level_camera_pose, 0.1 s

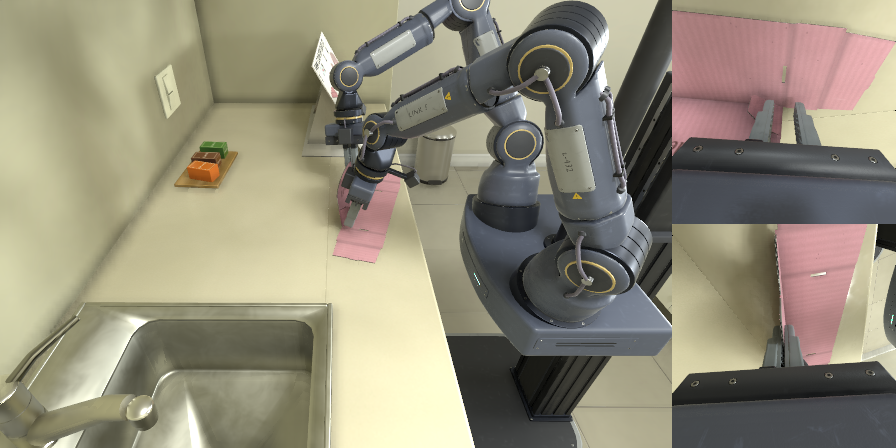R 41 487 851, 8 95 -29, 95 -16 -26, 1. L 35 520 709, -26 96 8, -27 1 -96, 24. Base. Camera 555, 0 61 80, 100 0 0
R510622463508595471595484474001 L509630427474596508473501404024 B500500500

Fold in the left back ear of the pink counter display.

R510622463508595471595484474000 L511630417484597515473510404024
